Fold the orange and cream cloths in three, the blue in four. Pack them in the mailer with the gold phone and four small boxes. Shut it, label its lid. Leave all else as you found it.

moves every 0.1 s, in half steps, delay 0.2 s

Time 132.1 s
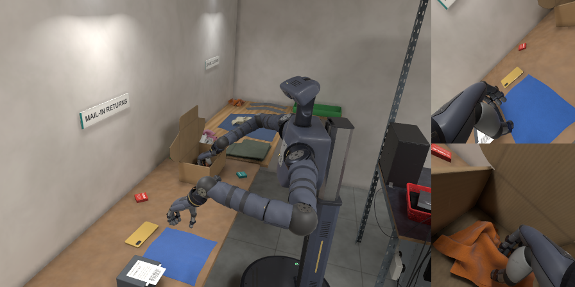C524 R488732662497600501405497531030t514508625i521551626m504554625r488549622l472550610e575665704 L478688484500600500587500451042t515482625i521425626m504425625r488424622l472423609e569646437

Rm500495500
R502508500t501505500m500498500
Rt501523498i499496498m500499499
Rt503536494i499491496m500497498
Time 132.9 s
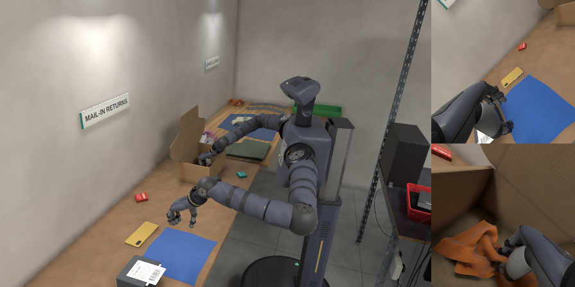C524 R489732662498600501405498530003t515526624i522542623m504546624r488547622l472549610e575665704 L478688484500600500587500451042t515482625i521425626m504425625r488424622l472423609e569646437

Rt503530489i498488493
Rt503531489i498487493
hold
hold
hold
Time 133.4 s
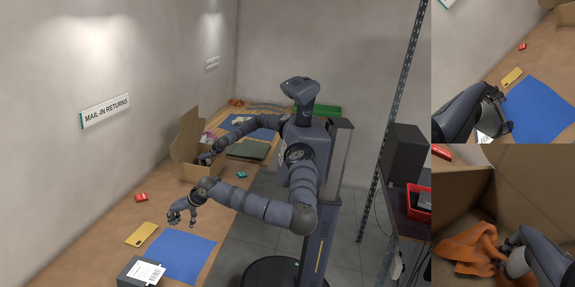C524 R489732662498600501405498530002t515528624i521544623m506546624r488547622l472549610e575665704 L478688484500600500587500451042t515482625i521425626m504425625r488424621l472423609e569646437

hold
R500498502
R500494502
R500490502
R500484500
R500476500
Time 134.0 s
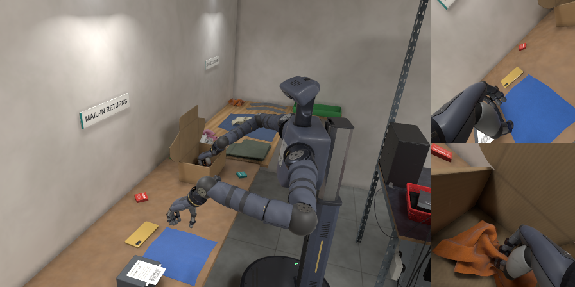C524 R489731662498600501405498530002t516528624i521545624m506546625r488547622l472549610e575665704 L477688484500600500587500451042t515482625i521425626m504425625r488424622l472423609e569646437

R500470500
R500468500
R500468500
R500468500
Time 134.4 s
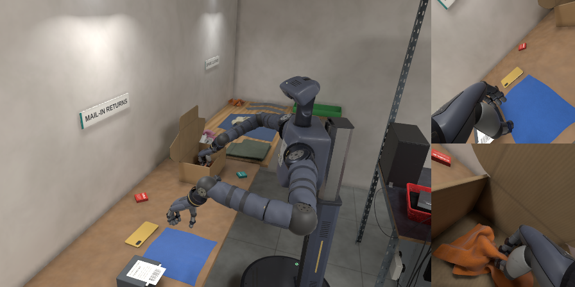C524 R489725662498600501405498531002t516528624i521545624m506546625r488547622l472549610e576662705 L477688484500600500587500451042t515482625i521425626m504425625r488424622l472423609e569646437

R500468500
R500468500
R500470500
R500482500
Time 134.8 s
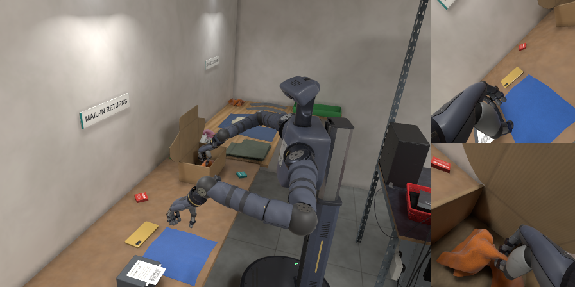C524 R489718662498600501405498531002t516528624i521545624m506546625r488547622l472549610e576660706 L477688484500600500587500451042t515482625i521425626m504425625r488424622l472423609e569646437

R500494500
hold
hold
hold
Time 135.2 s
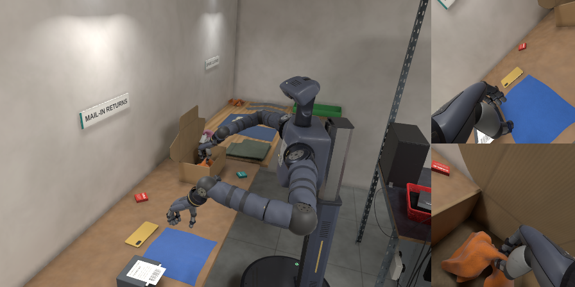C524 R489716662498600501405498531002t516528624i521545624m506546625r488547622l472549610e576660706 L477688484500600500587500451042t515482625i521425626m504425625r488424621l472423609e569646437

hold
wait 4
R500478500500498500500 L508506518502508502500
R500454500 L515512536506518506500
R500442500500498500500 L517514542506524508500
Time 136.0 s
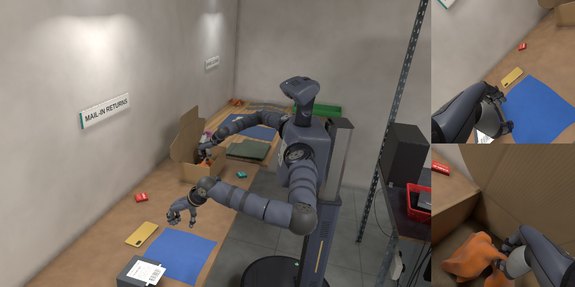C524 R489714662498600501405498530002t516528624i521545624m506546625r488547622l472549609e576659706 L478689485500600500586500449042t515482625i521425626m504425625r488424622l472423609e570646437

R500444498500496500500 L517514542506524508500
R500446498 L517514542508522506500
R500446498500498498500e498476504 L517514542508522506500
R500444498500496498500 L515514542506524508500
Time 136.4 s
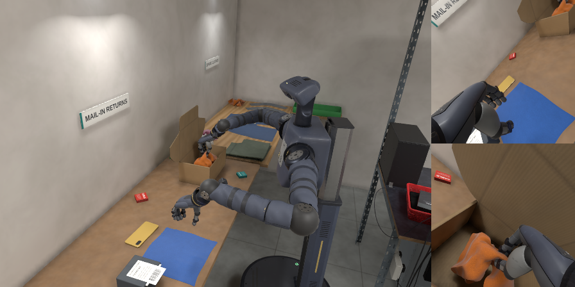C524 R489702662498600501404497528002t516528624i521545624m506546625r488547622l472549610e577656707 L482692495495600506576508435042t515482625i521425626m504425625r488424622l472423609e571646437

R500444500 L517514544506524508500
R500446500500498500500 L517514544506522508500
R498450496500496500500 L515514542508522506500
R492468478 L513520542508522504500
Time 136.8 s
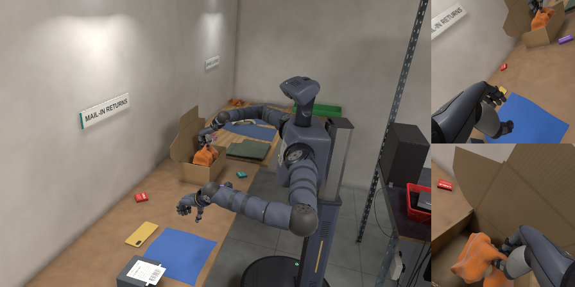C524 R489692662498600501404498526002t516528624i521545624m506546625r488547622l472549609e576652707 L484695503491599511564514425042t515482625i521425626m504425625r488424622l472423609e570647437

R485488460500496500500 L509526540508522504500
R481496450500496500500 L505528540510522504500
R481498450500496500500 L505526540510520504500
R483498450500496500500 L507528540508520504500
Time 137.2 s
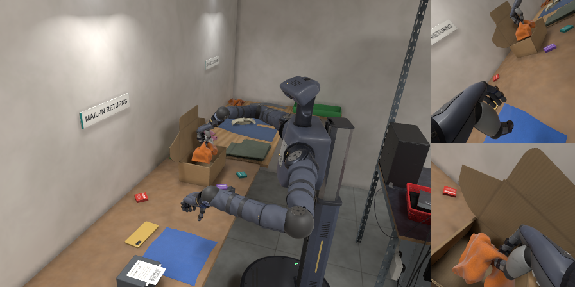C524 R486686655498600501403498523002t516528624i521545624m506546625r488547622l472549610e569651704 L487700513490598519548522415042t515482625i521425626m504425625r488424622l472423609e566651438

R485498452500496500500 L507526540508520504500
R483498452500496500500 L507526540508520504500
R483498450500496500500e459498475 L507526540510520504500
R483498450e462494477 L507528542510520502500
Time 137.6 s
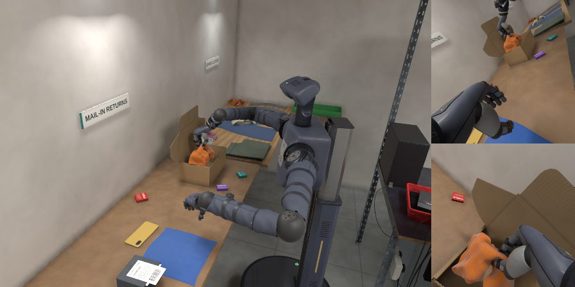C524 R483685645498600501402498520002t516528624i521545624m506546625r488547622l472549609e562652701 L488705521491596526536528411042t515482625i521425626m504425625r488424622l472423609e563656440

R483498450500496500500e461498475 L507528542508522504500
R483498452500496500500 L507528540508522504500e474532519
R485498456500496500500 L505524538508518504500
R491498472 L502514524506512502500
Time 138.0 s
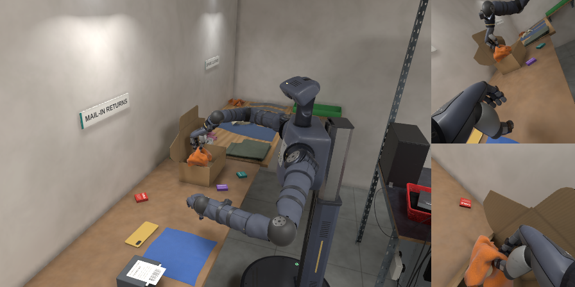C524 R479685635498600501402498518002t516528624i521545624m506546625r488547622l472549610e553652695 L490711531493594534521534408042t515482625i521425626m504425625r488424622l472423609e558663443

L504506508502504500500
L502498500
hold
R500500500
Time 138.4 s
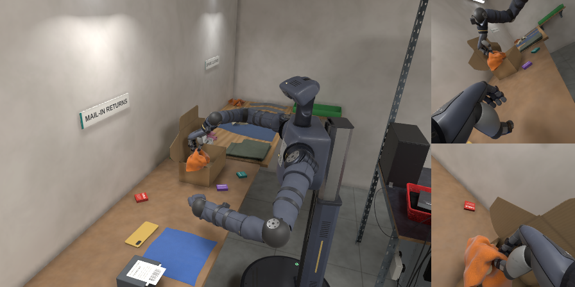C524 R478685630498600501401498517002t516528624i521545624m506546625r488547622l472549609e548652691 L490714535494593537514538408042t515482625i521425626m504425625r488424622l472423609e554667446

hold
hold
R498500500
hold
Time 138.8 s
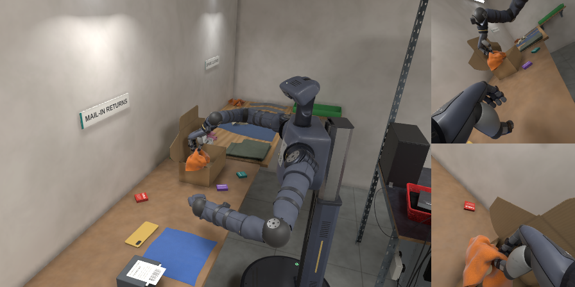C524 R477685630498600501401498517002t516528624i521545624m506546625r488547622l472549610e548652691 L490714535494593537514538408042t515482625i521425626m504425625r488424622l472423609e554667446

R500500500
hold
hold
hold
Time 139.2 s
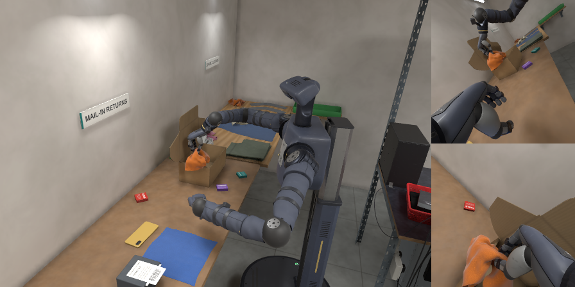C524 R477685630498600501401498517002t516528624i521545624m506546625r488547622l472549609e548652691 L490714535494593537514538408042t515482625i521425626m504425625r488424622l472423609e555667446

hold
hold
hold
hold
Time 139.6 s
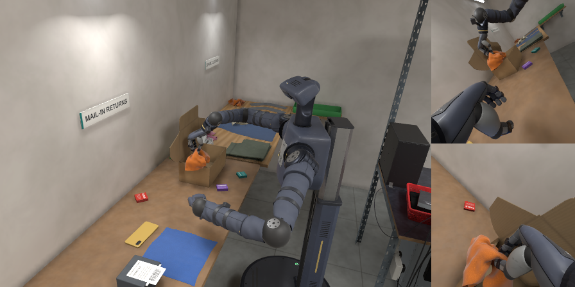C524 R477685630498600501401498517002t516528624i521545624m506546625r488547622l472549609e548652691 L490714535494593537514538408042t515482625i521425626m504425625r488424621l472423609e555667446

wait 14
R492502492498504500500
R484504486498510500500
R482506484500512500500
R482506486500510500500
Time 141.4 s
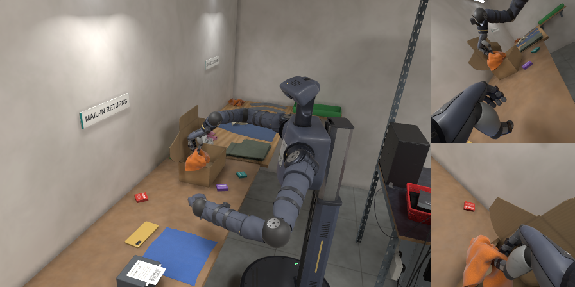C524 R476685629498600500402498519002t516528624i521545624m506546625r488547622l472549609e546653689 L490714535494593537514538408042t515482625i521425626m504425625r488424621l472423609e555667446

R488510490500506500500
R496518498
R502522500
R502522500
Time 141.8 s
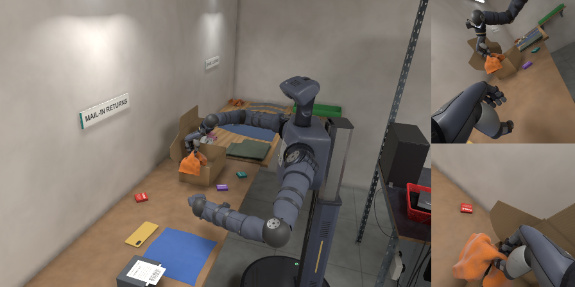C524 R473687626498600500403498525002t516528624i521545624m506546625r488547622l472549609e543654686 L490714535494593537514538408042t515482625i521425626m504425625r488424622l472423609e555667446

R500522500
R500522500
R500522500
R502520502
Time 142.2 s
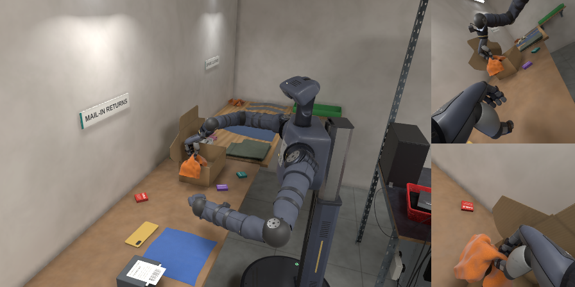C524 R473692626498600500403498525002t516528624i521545624m506546625r488547622l472549610e544656686 L490714535494593537514538408042t515482625i521425626m504425625r488424621l472423609e555667446

R504514510
R506510516
R506508520
R506506522
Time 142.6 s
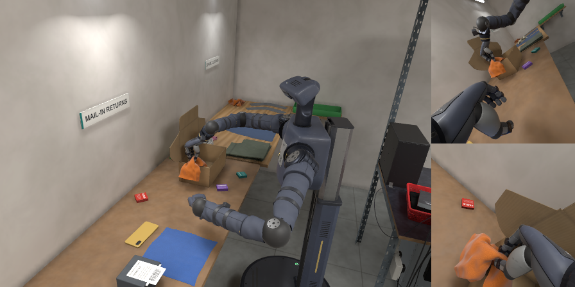C524 R473696628498600500403498525002t516528624i521545624m506546625r488547622l472549609e546658688 L490714535494593537514538408042t515482625i521425626m504425625r488424621l472423609e555667446

R508506520
R508506520
R506506522
R506504522
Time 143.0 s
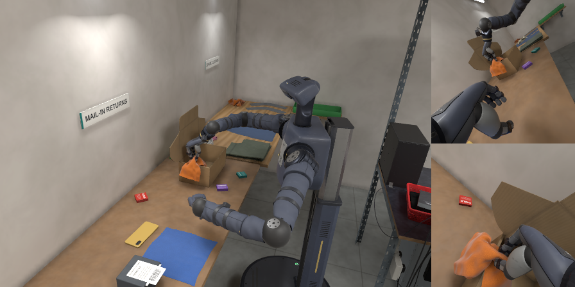C524 R475698632498600500403498525002t516528624i521545624m506546625r488547622l472549609e549658691 L490714535494593537514538408042t515482625i521425626m504425625r488424622l472423609e555667446

R508504522
R508502522
R508502522
R508504522
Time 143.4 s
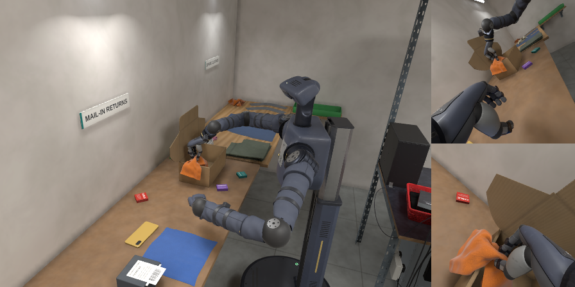C524 R476699636498600500403498525002t516528624i521545624m506546625r488547622l472549609e552659693 L490714535494593537514538408042t515482625i521425626m504425625r488424622l472423609e555667446

R508504522
R508502522
R508502522
R506504520e516494512
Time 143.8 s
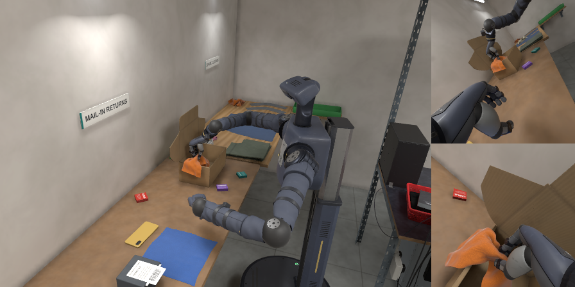C524 R478699641498600500403498525002t516528624i521545624m506546625r488547622l472549609e557658697 L490714535494593537514538408042t515482625i521425626m504425625r488424622l472423609e555667446

R506510516e512496508
R504516510e510502506
R504520506e508506504
R502520504e506502504
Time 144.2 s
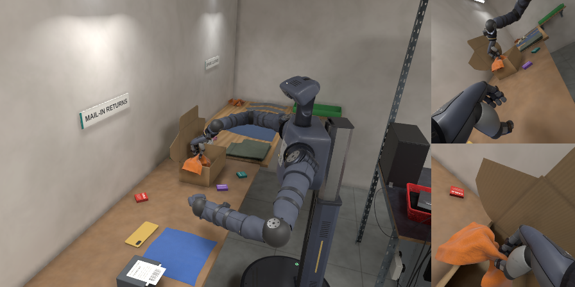C524 R480701645498600500403498525002t516528624i521545624m506546625r488547622l472549609e560658699 L490714535494593537514538408042t515482625i521425626m504425625r488424622l472423609e555667446

R502520504e506508502
R502520506e506508502
R504520506
R504518504
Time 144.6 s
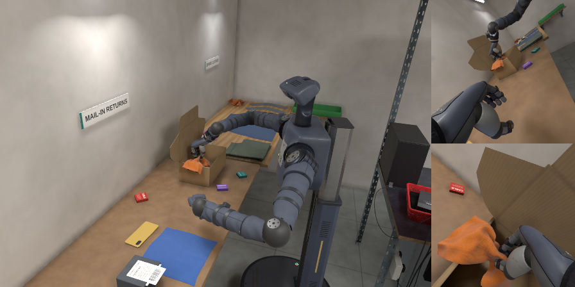C524 R480705646498600500403498525002t516528624i521545624m506546625r488547622l472549610e561659699 L490714535494593537514538408042t515482625i521425626m504425625r488424622l472423609e555667446

R502512502
hold
hold
hold
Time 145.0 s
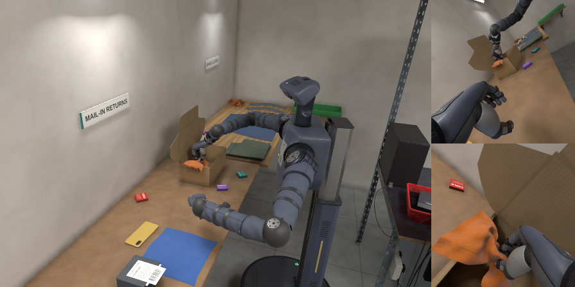C524 R481709647498600500403498525002t516528624i521545624m506546625r488547622l472549609e562660700 L490714535494593537514538408042t515482625i521425626m504425625r488424621l472423609e555667446

hold
hold
R502498500
hold
R500498500
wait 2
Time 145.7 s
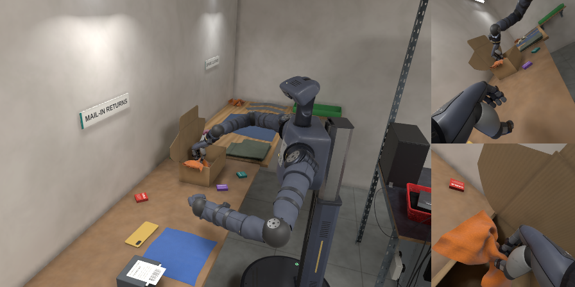C524 R481708647498600500403498525002t516528624i521545624m506546625r488547622l472549609e562660700 L490714535494593537514538408042t515482625i521425626m504425625r488424622l472423609e554667446

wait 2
R502502508
R504504514
R506506518
R506506518
R506506516
